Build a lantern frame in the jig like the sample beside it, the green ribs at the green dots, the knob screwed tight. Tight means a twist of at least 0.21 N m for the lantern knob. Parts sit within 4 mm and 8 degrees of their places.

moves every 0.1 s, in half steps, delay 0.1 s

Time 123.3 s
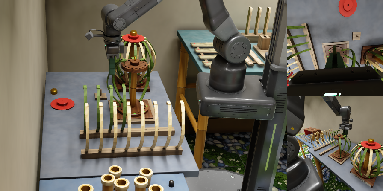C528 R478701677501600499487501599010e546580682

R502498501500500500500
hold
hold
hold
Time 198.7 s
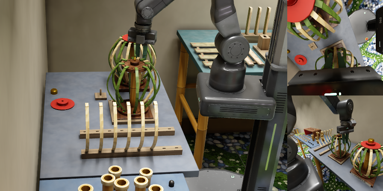C528 R507696705499600499598501478015e567569695

R509438471502434499500
R510436431502418499500
R507440403502412499500
R504452387502412499500
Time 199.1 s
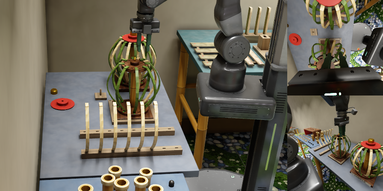C528 R508683696499600500596501529024e580567695

R503462381502412499500
R500470378501410498500
R499478376501408498500
R500488373501406498500
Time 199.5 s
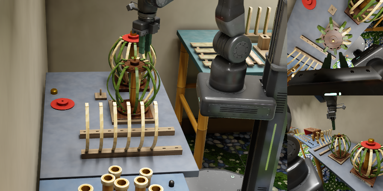C528 R509675670499600502557499582024e584566692

R503494375501404498500
R505500374499402498500
R509508375499402496500
R511516375501402496500
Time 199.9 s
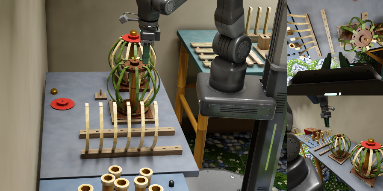C528 R509674644499600503489497599024e579568683

R514522376501404496500
R519530379501406496500
R522536382501408496500
R525544385501410496500
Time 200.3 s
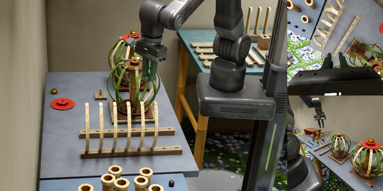C528 R512679617500600505427497568024e573572669

R528552391499414496500
R531560400499416496500
R527564424499426496500
R519564457499440498500
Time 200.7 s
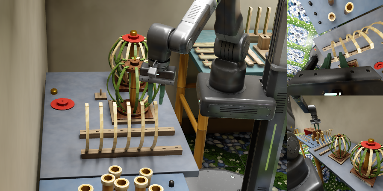C528 R518690595500600505401499511024e570579652

R509560489499458498500
R501552512
R498546523
R498534521498500501500
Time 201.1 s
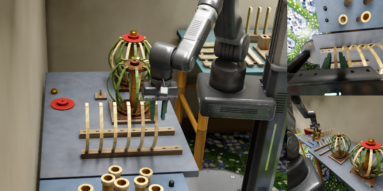C528 R520702593500600506401500486024e568585644

R500524516500500500476
R500510508500500500500
hold
hold
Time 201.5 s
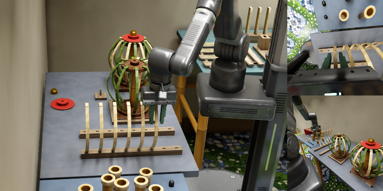C528 R519706595500600505401500486024e566586643

hold
hold
hold
hold
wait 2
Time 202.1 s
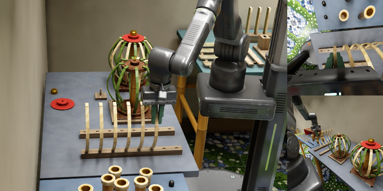C528 R519706595500600505401500486010e566586643

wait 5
R501498504
hold
hold
hold
R501486502
R501470502
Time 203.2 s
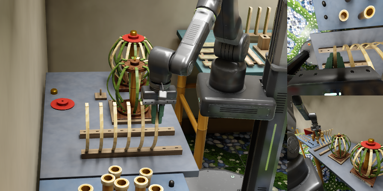C528 R519706596500600505401500486010e566585643

R501454502500502500500
R502442506500506500500
R501424518501514502500
R499410534501522502500
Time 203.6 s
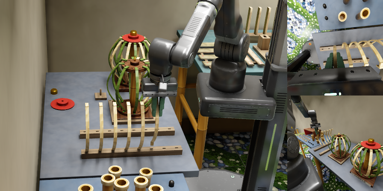C528 R519698596500600505401500488010e569582647

R499402558498526501500
R499404579498528501500
R499410594500528500500
R496420601500528500500
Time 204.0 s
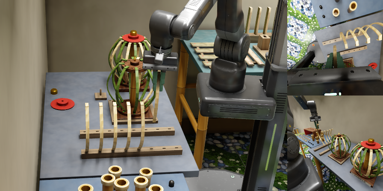C528 R519678607499600504400499506010e575573663

R494426605501530502500
R493432612501534502500
R492436614500536500500
R488440615500540500500
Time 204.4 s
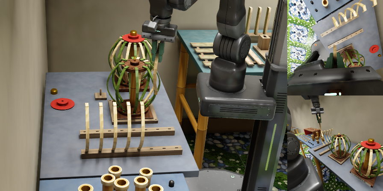C528 R518662629499600503404498529010e584567682

R483446619501544502500
R479452620501548502500
R473458621498552501500
R467466621498556501500
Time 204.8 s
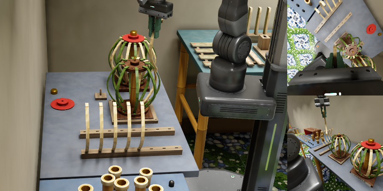C528 R515650654500600502418498557010e593565695

R459476621500562500500
R454486620500566500500
R447502618500570500500
R440516614501572502500
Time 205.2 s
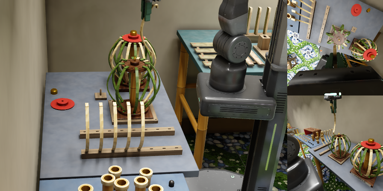C528 R507644680500600500451500587010e595565697

R434534607500574500500
R434548601500574500500
R434568591500572500500
R436584578500572500500
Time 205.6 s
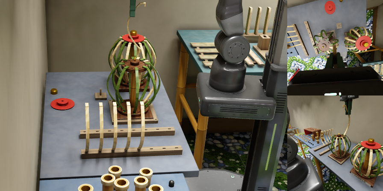C528 R494650702500600499503501600010e582566696

R444600559500570500500
R455612539500568500500
R473622514500566500500
R487624491500564500500
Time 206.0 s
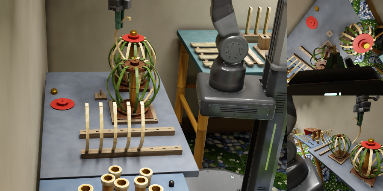C528 R482670716501600498552502585010e563571699

R505612472500554500500
R518592460500544500500
R521562463501530502500
R516536475501518502500
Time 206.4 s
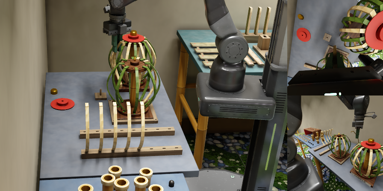C528 R482694711501600498582501557010e551575697

R509516487
hold
hold
hold
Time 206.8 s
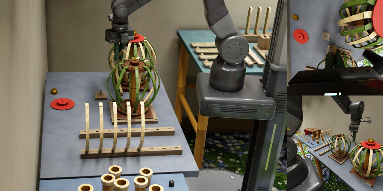C528 R484699707500600498586501551010e550576696

hold
hold
hold
R504498499
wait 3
R503500497
R504500493
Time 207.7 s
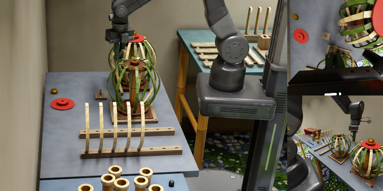C528 R484699707500600498586501551010e550576696

R508500490
R508500490
R508498492
R508498492
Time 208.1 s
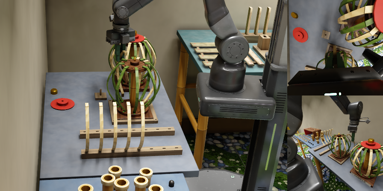C528 R485699705500600498586501551010e550576695

R508500492
R508500490
R508500490
R509500489
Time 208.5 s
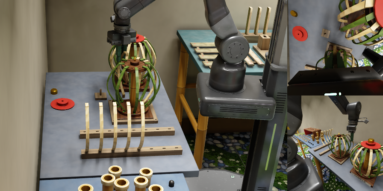C528 R486699703500600498586501551010e551575694

R508500490
R508500492
R508500492
R508500490
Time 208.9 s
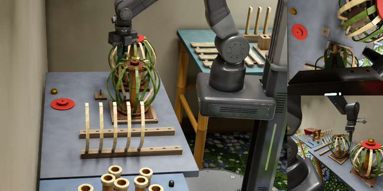C528 R487699701500600498586501551010e552575693

R508500490
R506500492
R503502497
R502502499
